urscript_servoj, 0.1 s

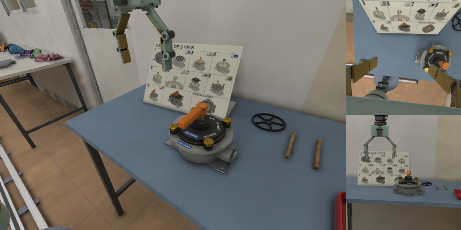R joints 22 26 115 0 38 -21, 641 -243 247, 0 0 -100, 0 -100 0, 176. Torso joints 157. Base. Camera 274 -657 406, 64 54 -54, 62 -78 -6
servoj([0.3764, 0.4613, 2.0106, -0.0061, 0.6678, -0.3716])
rq_move(0)
set_torso([0.157])
set_base([0.000, 0.000, 0.0000])

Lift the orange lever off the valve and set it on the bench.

servoj([0.3778, 0.4618, 2.0093, -0.0008, 0.6704, -0.3772])
set_base([0.000, -0.052, -0.0007])
